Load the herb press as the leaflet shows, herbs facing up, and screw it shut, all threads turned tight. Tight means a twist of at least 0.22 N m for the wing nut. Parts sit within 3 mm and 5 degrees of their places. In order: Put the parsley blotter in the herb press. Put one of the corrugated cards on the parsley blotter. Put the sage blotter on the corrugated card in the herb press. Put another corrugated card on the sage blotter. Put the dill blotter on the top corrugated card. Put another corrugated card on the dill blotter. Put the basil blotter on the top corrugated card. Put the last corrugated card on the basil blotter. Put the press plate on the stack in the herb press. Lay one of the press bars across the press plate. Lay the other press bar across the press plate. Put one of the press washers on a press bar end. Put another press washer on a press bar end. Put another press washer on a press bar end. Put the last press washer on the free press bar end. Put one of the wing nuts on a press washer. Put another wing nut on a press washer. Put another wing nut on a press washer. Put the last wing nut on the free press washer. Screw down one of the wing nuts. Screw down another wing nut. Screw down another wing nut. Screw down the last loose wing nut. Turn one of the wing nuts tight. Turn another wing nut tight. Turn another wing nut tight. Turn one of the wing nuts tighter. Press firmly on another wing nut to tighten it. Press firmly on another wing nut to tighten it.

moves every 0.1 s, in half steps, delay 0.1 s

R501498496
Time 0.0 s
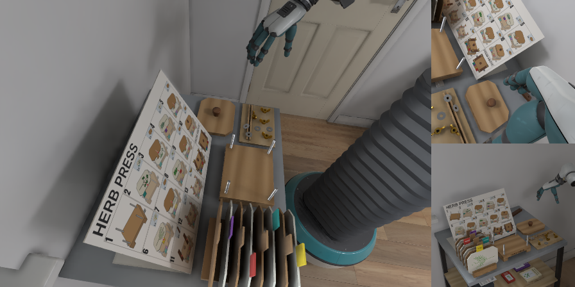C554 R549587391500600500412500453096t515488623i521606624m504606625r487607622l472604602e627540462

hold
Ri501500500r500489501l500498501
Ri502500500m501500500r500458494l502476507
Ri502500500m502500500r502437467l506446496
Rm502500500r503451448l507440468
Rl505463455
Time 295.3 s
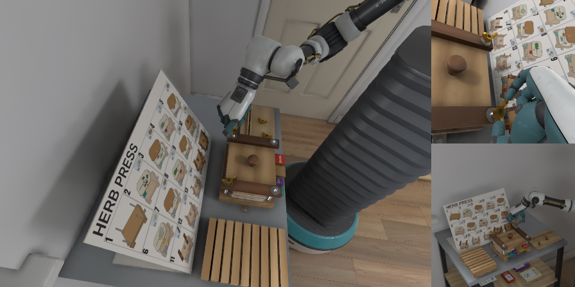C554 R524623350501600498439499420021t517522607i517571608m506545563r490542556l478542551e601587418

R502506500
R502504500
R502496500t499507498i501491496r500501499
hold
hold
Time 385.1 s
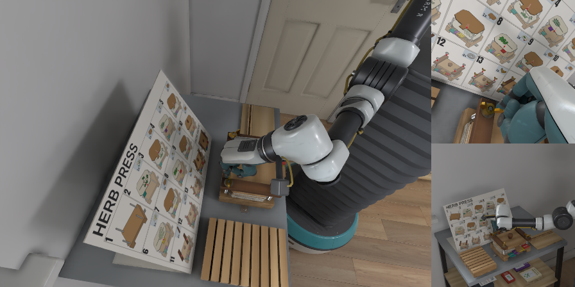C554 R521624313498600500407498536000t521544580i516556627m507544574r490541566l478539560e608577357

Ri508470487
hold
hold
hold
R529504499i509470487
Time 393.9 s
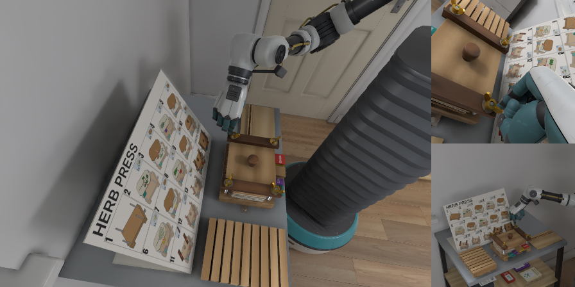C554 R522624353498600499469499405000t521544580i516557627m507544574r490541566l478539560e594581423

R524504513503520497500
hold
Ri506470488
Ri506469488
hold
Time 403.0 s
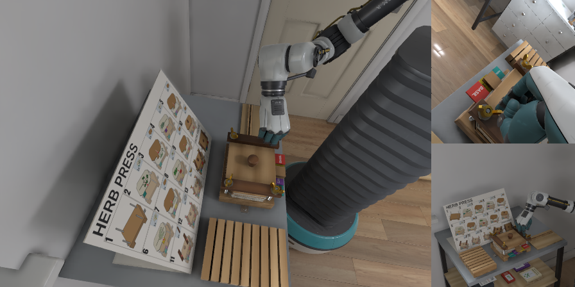C554 R552624344500600500511500401000t521544580i516554626m507544574r490541566l478539560e605589419

R498500517502538500500i501493498
R498502517502538501500i501490497
R500498498500492500500i502488497
R499498494i502485496
Ri502485496
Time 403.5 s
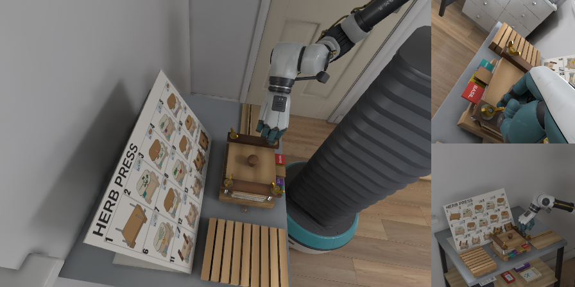C554 R552624345501600499488499401000t521544580i515559627m507544574r490541566l478539560e609590423

Ri502486496
R501498504502498501500i502486496
Ri502485495
R500500506i503484495
R497502511505500503500i503484494
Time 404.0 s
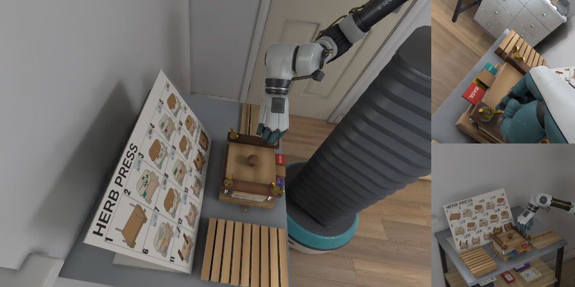C554 R552624344502600499495499400000t521544580i516554626m507544574r490541566l478539560e607589422

R493504514505500505500i503483494
R494504516
Ri502480492
hold
hold
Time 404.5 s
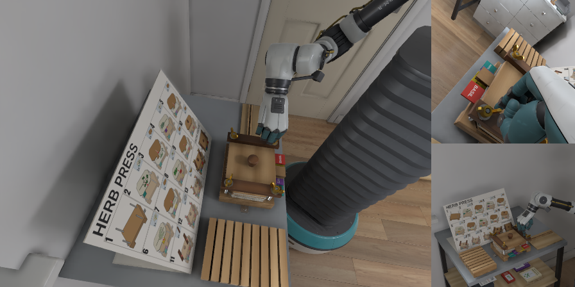C554 R551624344500600499494499400000t521544580i518554627m507544574r490541566l478539560e608589422

Ri503479492
hold
Ri504478491
Ri505477490
Ri505476490
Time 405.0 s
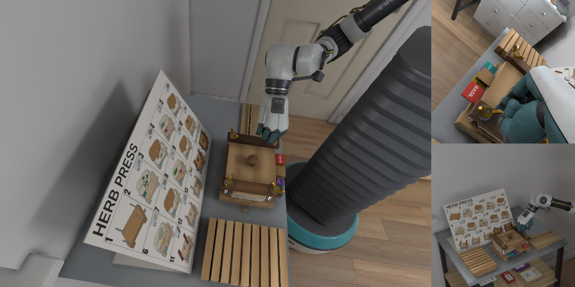C554 R551624344500600499495499400000t521544580i516553626m507544574r490541566l478539560e608589422

Ri505476489
Ri506475489
R499502504i506474488
R501498489i506474488
R503490487502498501500
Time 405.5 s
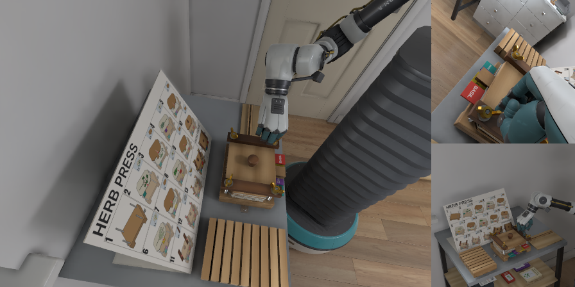C554 R551624344500600499494499400000t521544580i517550625m507544574r490541566l478539560e608590421

R502480493i505479489
R497468497500506502500i505480489
R490460492502518501500
R480466484502532500500i504484491
R470480472500544500500i500501500
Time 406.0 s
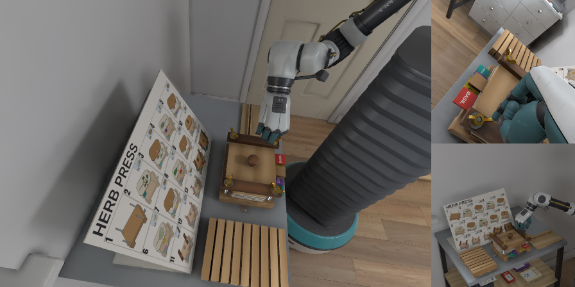C554 R550619341499600500489500401000t521542581i519538621m507544574r490541566l478539560e608591417

R462490464500554500500i499505502
R460496463502558500500i499505502
R457496461502562500500i499504502
R458498463502562501500i500502501
R458498465500562502500i500502501
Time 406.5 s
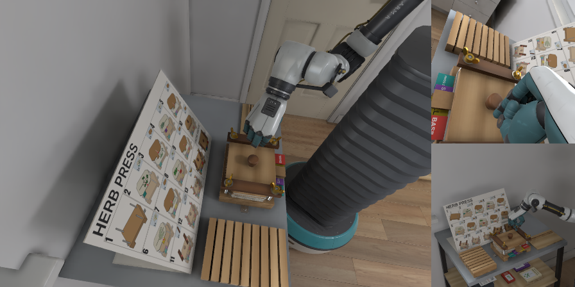C554 R540617333501600500446501416000t521543581i518544623m507544574r490541566l478539560e612594400

R458498465500562502500i499503501
R458496463502562501500
R458496463502562501500
R460498463502560501500
R460498465500560502500
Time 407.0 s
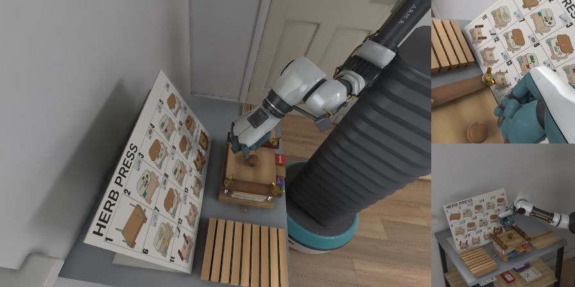C554 R529617324501600501410501457000t521544580i517547624m507544574r490541566l478539560e613590379

R460498465500558502500
R461502466500558502500
R469512473500548500500
R479526481500536500500
R487532491500522500500
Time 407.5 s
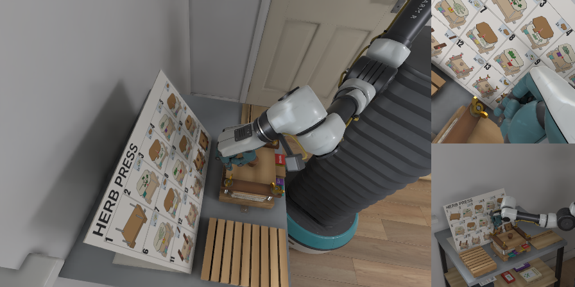C554 R519619316501600500400501505000t521544580i517547624m507544574r490541566l478539560e606580363

R497526497500510502500
R502516500
hold
hold
hold
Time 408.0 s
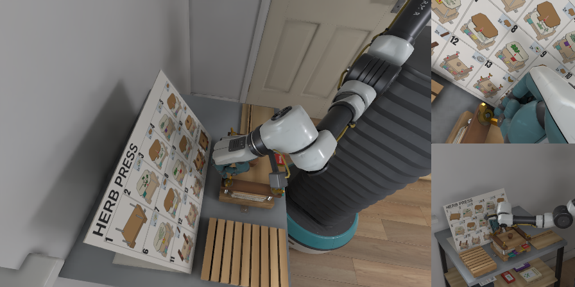C554 R517625315501600501401501515000t521544580i517547624m507544574r490541566l478539560e605577360

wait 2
R506494500500510500500
R511494503499524502500
R513494503499534502500
R515496502500536502500
R515494501500530500500
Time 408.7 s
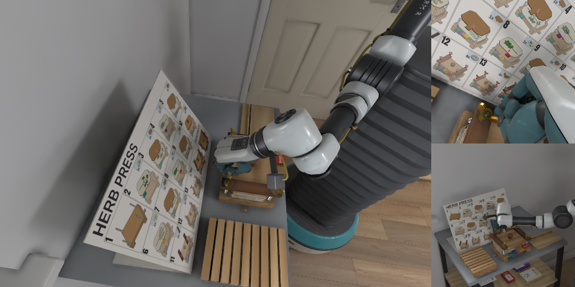C554 R518625315500600500404500529000t521544580i517547624m507544574r490541566l478539560e605577359

R515496501500518500500
R512496499
R514496499
R516496496
R515498494
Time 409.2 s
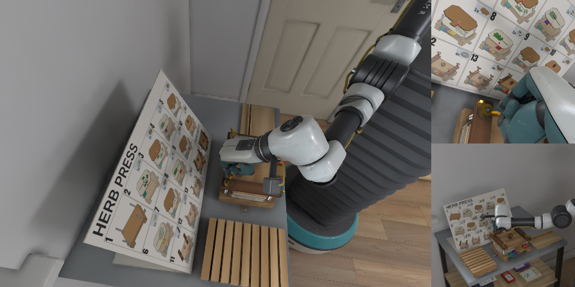C554 R520624315500600499409500542000t521544580i517550625m507544574r490541566l478539560e606575356

R517498492i501496499
R517500492
R516500490
R516500488i501489497
R504496499500500500500i502487496
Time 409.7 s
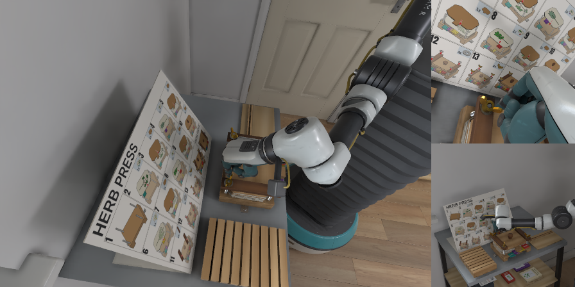C554 R522624314499600500409499542000t521544580i516557627m507544574r490541566l478539560e607575356

Ri502484495
Ri503484495
Ri503485495
Ri503484494
Ri502484494
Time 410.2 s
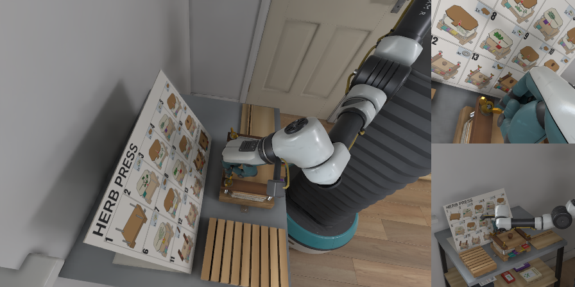C554 R522624314499600500410499543000t521544580i517554626m507544574r490541566l478539560e607575356

Ri501486495
R511498493i501486495
R517500492
R518500491i503483494
R519500493
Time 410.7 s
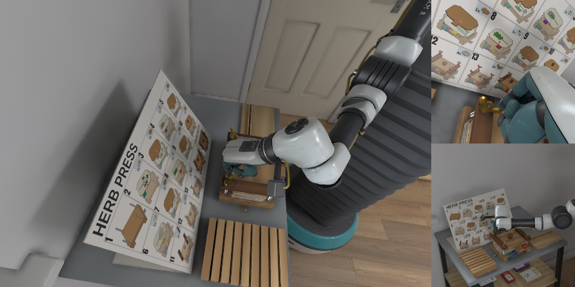C554 R522624314499600500410499543000t521544580i516555626m507544574r490541566l478539560e607575356

R517502492499498496500i503480493
Ri501479492
R514502490i501478492
Ri502477491
Ri504477491
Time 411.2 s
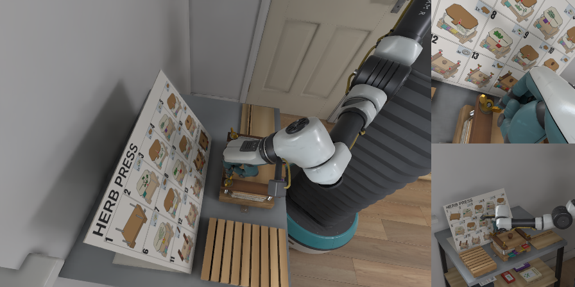C554 R522624314499600500410499543000t521544580i516555626m507544574r490541566l478539560e607575355

Ri506475489
Ri506474489
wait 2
R520500489i506473488
R519500487
R521500486i507472487
Ri507471487
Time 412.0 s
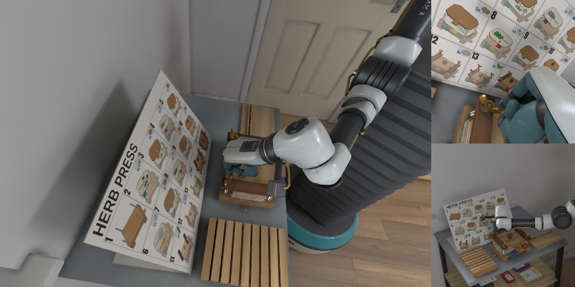C554 R522624314499600500410499543000t521544580i516553626m507544574r490541566l478539560e607575355

Ri507470486
Ri508470485
Ri508468484
Ri508469484
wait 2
R503498497498500499500i508469485
R490496509
R490488509500498500500i508469484
R500478500i507475485
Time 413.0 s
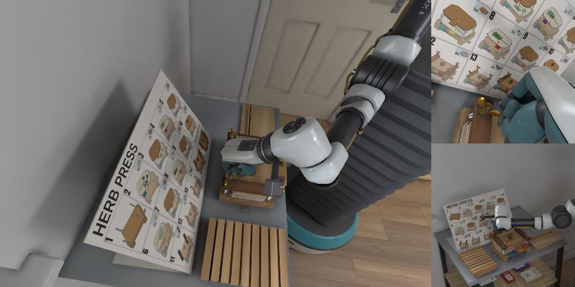C554 R520624315499600500410499543000t521544580i517546624m507544574r490541566l478539560e606575356

R512460497i506479487
R520444499i506480488
R534430504i504486491
R536426514i499503502
R539426517i499507504
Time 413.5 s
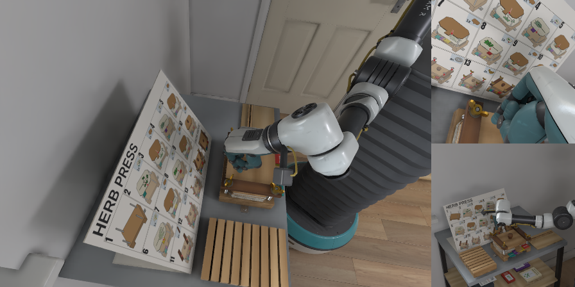C554 R523615316499600500409499542000t521542581i520533618m507544574r490541566l478539560e608577356

R539430517i499507503
R532446513i498508503
R523462509i499503501
R515480502i499503501
R508488500
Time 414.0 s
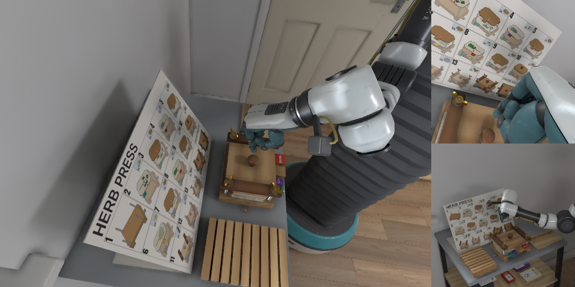C554 R531600320499600500409499542000t521543581i518543623m507544574r490541566l478539560e613579356

hold
hold
hold
Rt500501502i499505502m500500501
Rt500500514i498519505m499501511r500499505l500500501
Rt497484536i498539505m498509531r499501525l501498514
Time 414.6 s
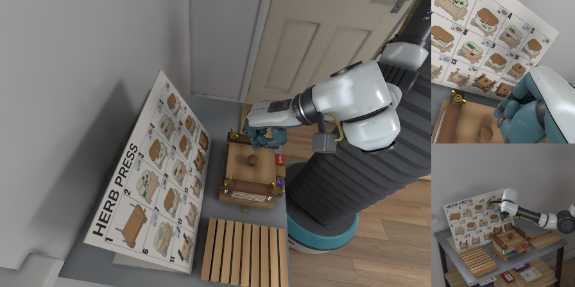C554 R532599320499600500409499542000t521543581i518545624m507544575r490541566l478539560e614579356

Rt495456540i501547501m498538546r498527550l499510538
Rt495447525i504540496m498559536r498555548l495543545
Rt498462506i505526495m500551516r499562526l494565525
Rt499483498m500524501r500534505l496549504
Rm500509500r500516498l499525493
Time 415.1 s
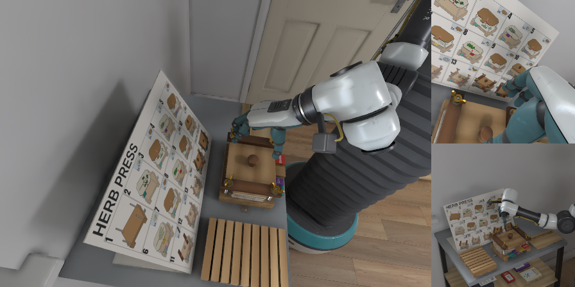C554 R531599320499600500409499542090t515493624i519599626m504598626r488590624l473579610e614579356

Rm500503500r500507498l500509496
hold
hold
hold
hold
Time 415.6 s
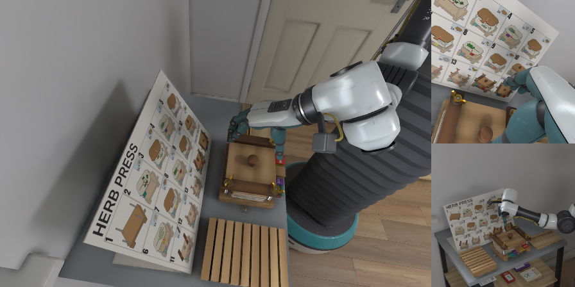C554 R531599320499600500409499542096t515488623i521604625m504606625r488606621l472603603e614579356

hold
hold
hold
hold
hold
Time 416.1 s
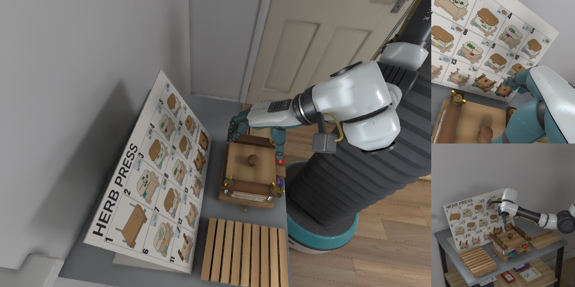C554 R531599320499600500409499542096t515488623i521604625m504606625r488607621l472603603e614579356

done
